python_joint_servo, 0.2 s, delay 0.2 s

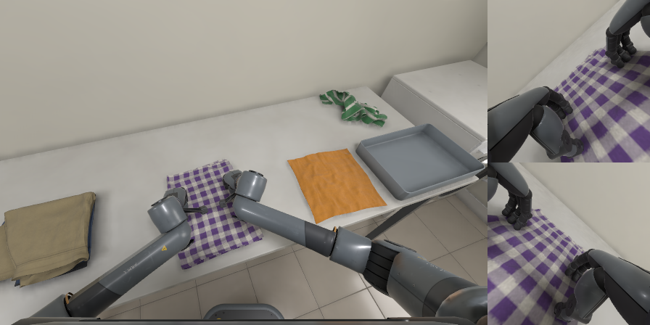R joints 26 21 -62 88 6 -53 47, 525 40 817, 1 1 -100, 90 44 1, 52, tips 18 12 123, 27 81 124, 6 81 124, -16 81 121. L joints -4 38 -42 111 -12 -66 72, 460 209 819, 0 3 -100, -96 -28 -1, 52, tips 18 -12 124, 27 -80 125, 6 -81 125, -16 -82 121. Torso joints 755. Base. Head 0 52. Camera 125 0 1503, 62 0 -78, 0 -100 0
right.servo_j([0.456, 0.362, -1.088, 1.539, 0.104, -0.931, 0.823])
right.gripper.move(0.052)
right.move_thumb(0.018, 0.012, 0.123)
right.move_index(0.027, 0.081, 0.124)
right.move_middle(0.006, 0.081, 0.124)
right.move_ring(-0.016, 0.081, 0.121)
left.servo_j([-0.067, 0.669, -0.740, 1.929, -0.203, -1.160, 1.250])
left.gripper.move(0.052)
left.move_thumb(0.018, -0.012, 0.124)
left.move_index(0.027, -0.080, 0.125)
left.move_middle(0.006, -0.081, 0.125)
left.move_ring(-0.016, -0.082, 0.121)
torso.move(0.755)
base.move(0.000, 0.000, 0.000)
head.move(-0.001, 0.902)

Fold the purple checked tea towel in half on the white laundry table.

right.servo_j([0.454, 0.360, -1.090, 1.527, 0.103, -0.924, 0.825])
right.move_thumb(0.018, 0.013, 0.124)
right.move_index(0.027, 0.081, 0.125)
right.move_middle(0.006, 0.082, 0.124)
left.servo_j([-0.054, 0.665, -0.735, 1.912, -0.193, -1.153, 1.245])
left.gripper.move(0.051)
left.move_thumb(0.017, -0.012, 0.124)
left.move_ring(-0.016, -0.081, 0.121)
base.move(0.000, 0.000, 0.001)
head.move(-0.003, 0.902)
